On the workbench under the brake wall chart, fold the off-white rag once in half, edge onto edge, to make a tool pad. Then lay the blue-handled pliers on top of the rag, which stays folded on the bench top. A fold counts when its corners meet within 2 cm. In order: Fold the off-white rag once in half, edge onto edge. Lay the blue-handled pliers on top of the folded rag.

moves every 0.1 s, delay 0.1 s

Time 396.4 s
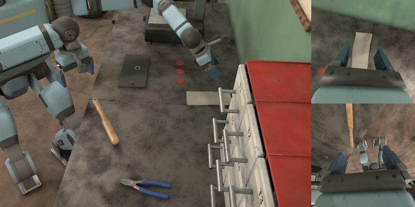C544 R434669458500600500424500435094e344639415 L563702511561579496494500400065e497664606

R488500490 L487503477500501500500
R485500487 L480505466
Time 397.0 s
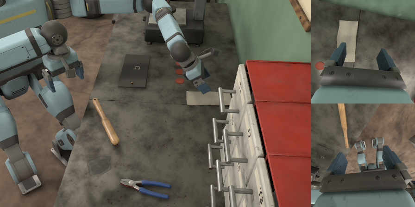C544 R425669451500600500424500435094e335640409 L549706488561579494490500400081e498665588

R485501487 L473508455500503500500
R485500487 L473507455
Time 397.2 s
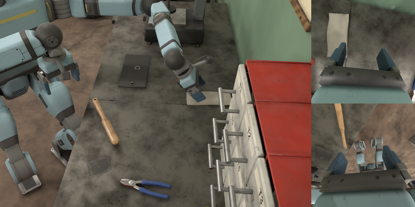C544 R421670448500600500424500435094e332640407 L543707478561579493488500401081e497665580

R485500488 L473508455500502500500
R486500489 L473508454500502500500
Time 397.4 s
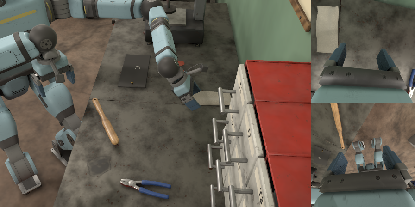C544 R418670445500600500424500435094e328641405 L537709468561579492487500401081e496666571

R488500489 L473507455500502500500
R493500493 L473507455500503500500e489501459
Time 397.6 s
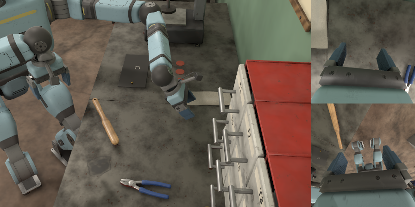C544 R415670443500600500424500435094e325641404 L531711458561579491485500401081e494667561

L473508456
L473508455500502500500
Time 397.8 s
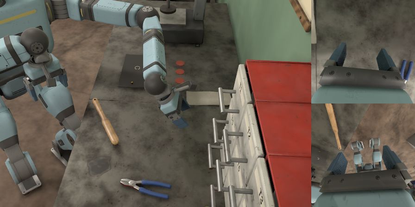C544 R415670442500600500424500435094e324641403 L525712448561579490484500401081e491667552

L473508455500503500500
L473507455
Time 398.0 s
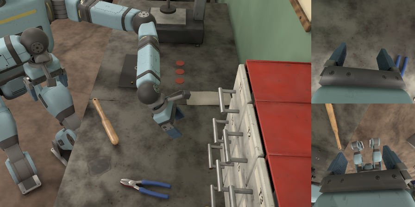C544 R415670442500600500424500435094e324641403 L519714438560579489482500402081e487669542

L473507455499502499500
L473508455500503499500e472504457
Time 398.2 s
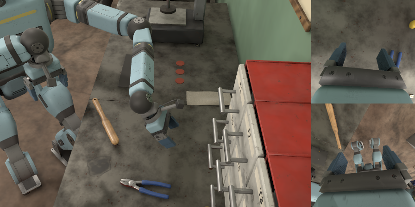C544 R415670442500600500424500435094e324641403 L513716428560579488481500402081e481671533

L473508455500503500500e468503456
L472508455
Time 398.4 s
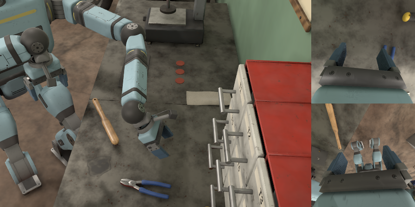C544 R415669442500600500424500435094e324641403 L507717418560579487478500402081e474671523

L473510456499502500500
L476514461
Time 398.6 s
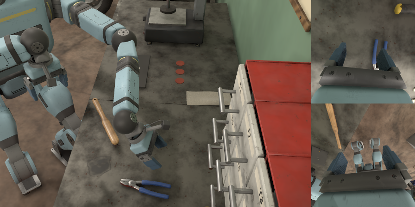C544 R415670442500600500424500435094e324640403 L501720408560579486477500403081e465673514

L481517467500502500500
L486518476
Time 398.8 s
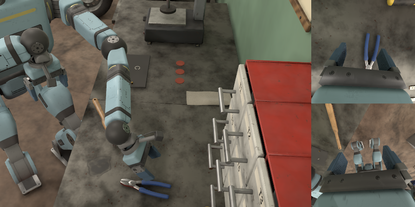C544 R415670442500600500424500435094e324640403 L497723401559579486476500403081e455676506

L490516484
L496509492
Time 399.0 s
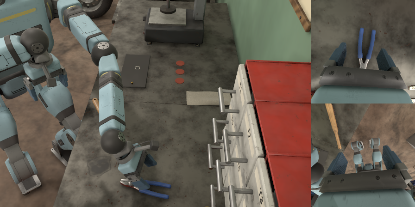C544 R415670442500600500424500435094e324640403 L494727397559579485476500403081e448678501

hold
L501500500
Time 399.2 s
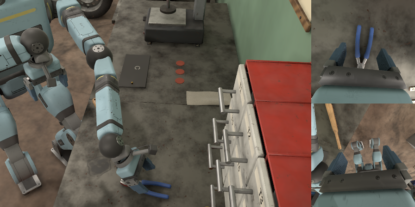C544 R415670442500600500424500435094e324640403 L494728396559579485476500403081e447678500

hold
L500501499
L500507498500499498500
